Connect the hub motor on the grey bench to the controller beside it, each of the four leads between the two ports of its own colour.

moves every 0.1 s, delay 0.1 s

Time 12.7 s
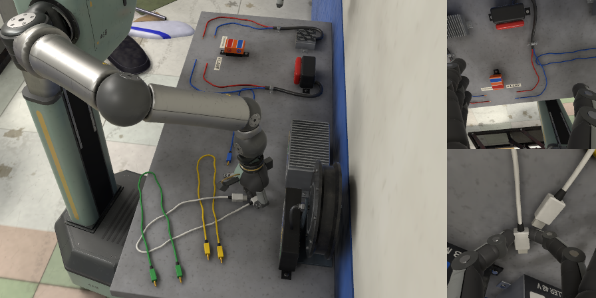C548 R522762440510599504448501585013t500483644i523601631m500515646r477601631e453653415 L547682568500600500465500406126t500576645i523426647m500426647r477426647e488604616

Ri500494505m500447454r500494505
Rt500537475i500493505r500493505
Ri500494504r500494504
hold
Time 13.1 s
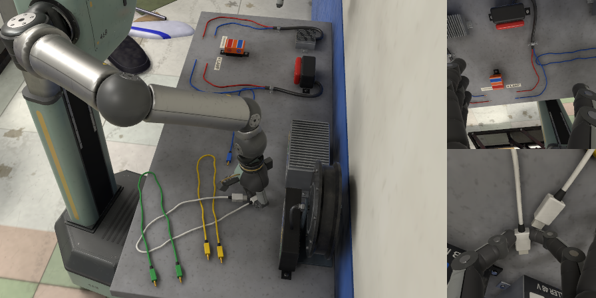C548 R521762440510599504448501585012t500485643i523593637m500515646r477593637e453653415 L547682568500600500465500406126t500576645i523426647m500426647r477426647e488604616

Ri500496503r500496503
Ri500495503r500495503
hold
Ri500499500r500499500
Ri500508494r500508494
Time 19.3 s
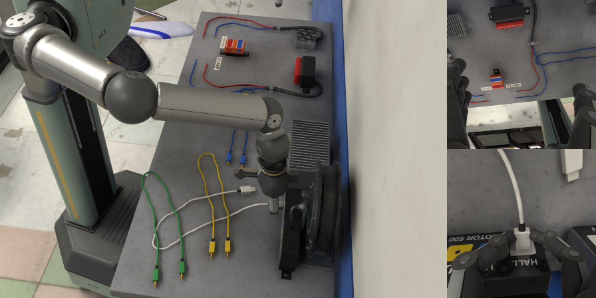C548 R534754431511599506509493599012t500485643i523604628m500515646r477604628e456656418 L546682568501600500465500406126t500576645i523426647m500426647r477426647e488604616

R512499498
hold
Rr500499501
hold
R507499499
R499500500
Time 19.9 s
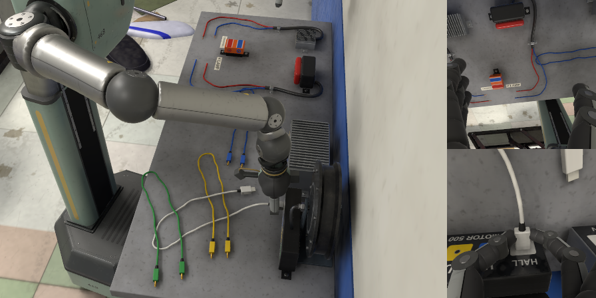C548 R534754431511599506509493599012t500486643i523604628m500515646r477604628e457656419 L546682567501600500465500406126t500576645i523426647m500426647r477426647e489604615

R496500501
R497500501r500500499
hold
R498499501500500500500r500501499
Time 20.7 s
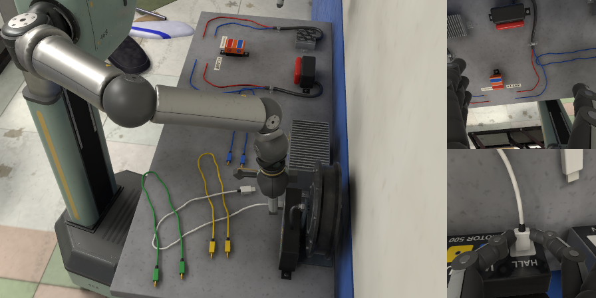C548 R534754431513599506510493599012t500485643i523604628m500515646r477604628e455655416 L547682568500600500465500406126t500576645i523426647m500426647r477426647e488604616

Rm500500501
Rm500499500
R497497500t500500499m500499500
R494493501t500499500m500500499e498493499
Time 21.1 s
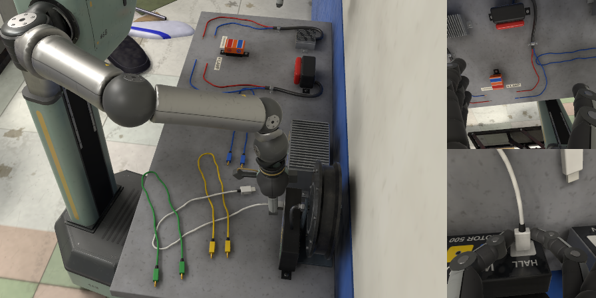C548 R534754431513599506510493599017t500483643i523604628m500518647r477603628e455656417 L547682568500600500465500406126t500576645i523426647m500426647r477426647e488604616

R487487505500499500500t500497500m500502499
R479481512499496500500t500497500m500503499
R471485522497491500500t500497500
R465495533496486501500t500497501i500500501
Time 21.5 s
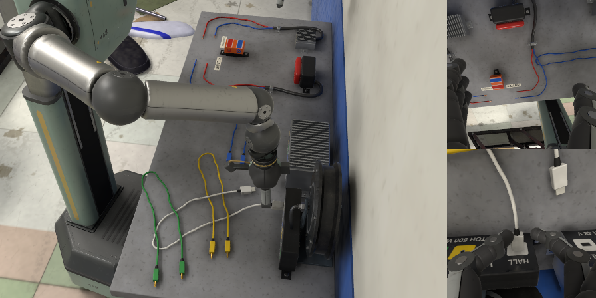C548 R527748434512599505505494600022t500480643i523604628m500520646r477603628e451651413 L547682567500600500465500406126t500576645i523426647m500426647r477426647e488604616

R466505535496485501500m500502500
R471511530496487501500t500498501i500499501
R479513521497491501500t500498501e503502502
R486511512499495500500e503500503
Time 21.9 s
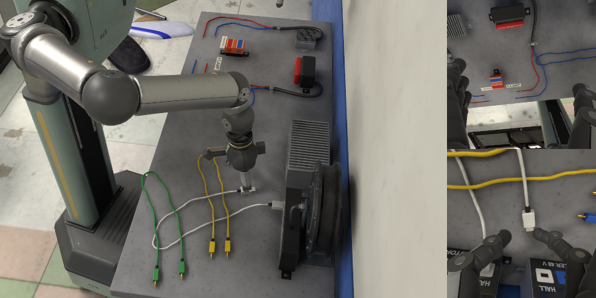C548 R514751447511599501485501599026t500478644i523602630m500522646r477603628e448649411 L547682568500600500465500406126t500576645i523426647m500426647r477426647e488604616

R493506506500498500500e502500502
Re502503501
Rt500499500
R499499499
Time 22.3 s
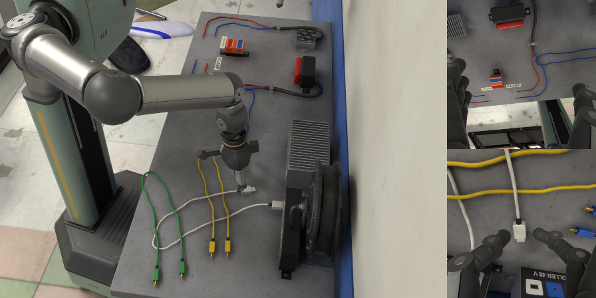C548 R512753450511599501482501598027t500477645i523601630m500522646r477603628e448649412 L547682568500600500465500406126t500576645i523426647m500426647r477426647e488604616

hold
hold
R500501500
R502505499
R505510499500499500500
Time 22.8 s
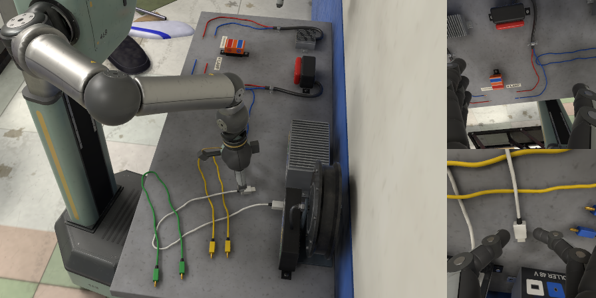C548 R512755449510599501483501598028t500476645i523601630m500522646r477603628e449650412 L547682568500600500465500406126t500576645i523426647m500426647r477426647e488604616

R507513499
R506516499500499500500
R503516499
R500513500
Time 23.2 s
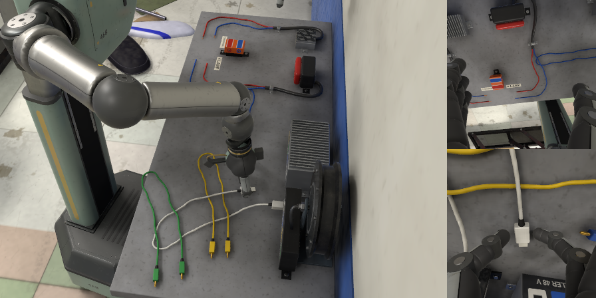C548 R515760449510599501481501598028t500476645i523601630m500522646r477603628e451653413 L547682568500600500465500406126t500576645i523426647m500426647r477426647e488604616

R499508500
Rm500500501
Rt500503500i500501499m500496500r500499501
Rt500508498i500499501m500489497r500497503
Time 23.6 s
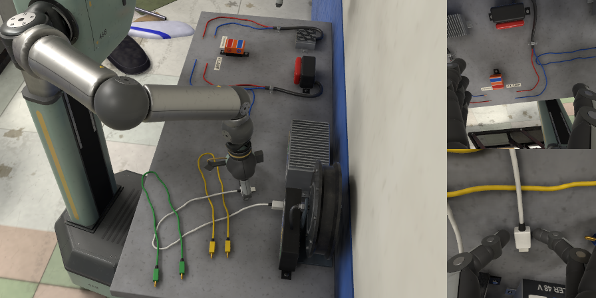C548 R515762449511599501481501598028t500476644i523601630m500522646r477603628e452655414 L546682568501600500465500406126t500576645i523426647m500426647r477426647e488604616

Rt500513496i500495504m500482494r500494505
Rt500516494i500494505m500478491r500494505
R497504502t500528487i500495504m500466480r500494505
R496503502501499500500t500539476i500494504m500453461r500494505
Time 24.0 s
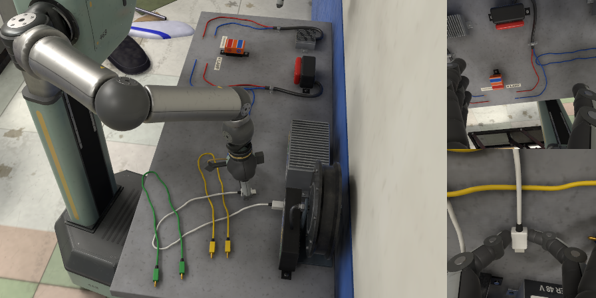C548 R515763448511599500481502598015t500480643i523596635m500513644r477598633e452655414 L547682567500600500465500406126t500576645i523426647m500426647r477426647e488604616

R496503502i500495504m500454462r500493505
Rt500538476i500494504m500453461
R497503501i500494504r500493504
Rt500537477i500496503r500493504
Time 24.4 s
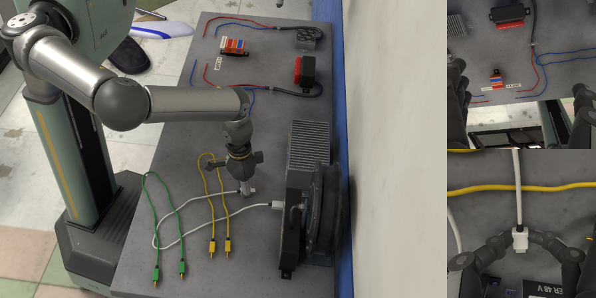C548 R515763449511599501481501598012t500482643i523590639m500513643r477594636e452655413 L547682568500600500465500406126t500576645i523426647m500426647r477426647e488604616

Ri500496502r500493504
hold
Ri500499500r500493504
Ri500498501
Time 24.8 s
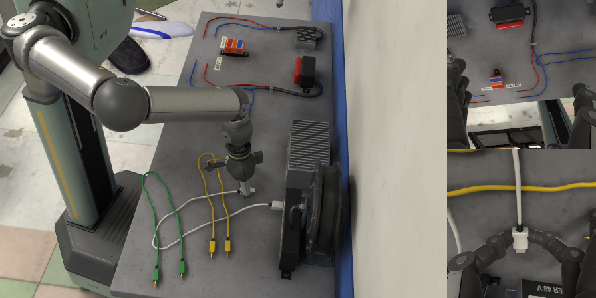C548 R515763449511599501481501598012t500482643i523585642m500513643r477592637e451655413 L547682568500600500465500406126t500576645i523426647m500426647r477426647e488604616

Ri500496502r500493504
Ri500512492r500511491
Ri500520485r500516487
hold
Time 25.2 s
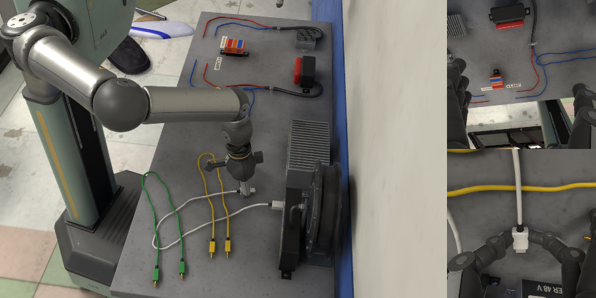C548 R515763449511599502481501598012t500483642i523589640m500513643r477595634e451655413 L547682568500600500465500406126t500576645i523426647m500426647r477426647e488604616

hold
Rm500452460r500502498
Ri500501499r500500501
Rr500499501
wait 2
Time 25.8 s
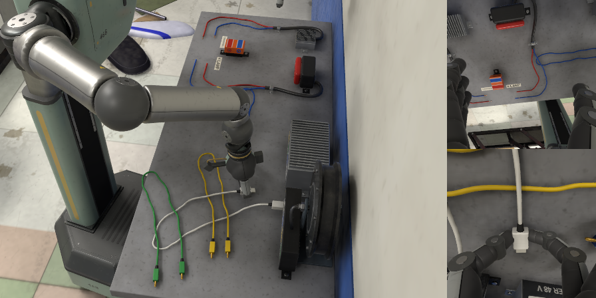C548 R515763449511599501481502598012t500483642i523603628m500513643r477605627e452655413 L547682568500600500465500406126t500576645i523426647m500426647r477426647e488604616

hold
R498498500
R499493501501501500500
R504482505501504500500
R508474510502508500500
R517475520503515500500e514490516
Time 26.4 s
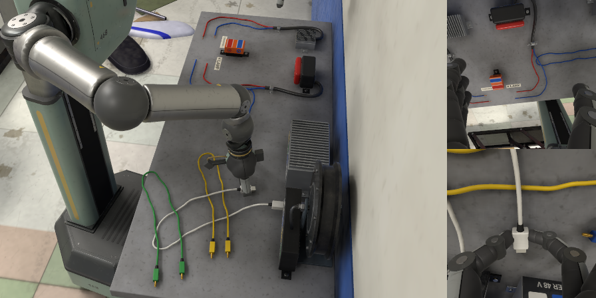C548 R516760450510599501483501599012t500483642i523603628m500513643r477604628e452654414 L547682567500600500465500406126t500576645i523426647m500426647r477426647e488604616

R526483528504521500500e522497524
R529495526503518500500e525507527
R526505517502512500500
R518508507
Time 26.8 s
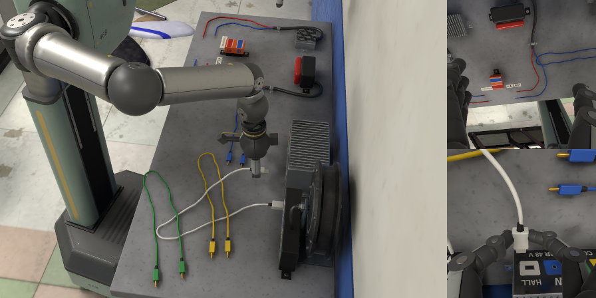C548 R525752460511599503508496600012t500483642i523603628m500513643r477604628e459652422 L547682568500600500465500406126t500576645i523426647m500426647r477426647e488604616

R511506501
R503503499
hold
hold
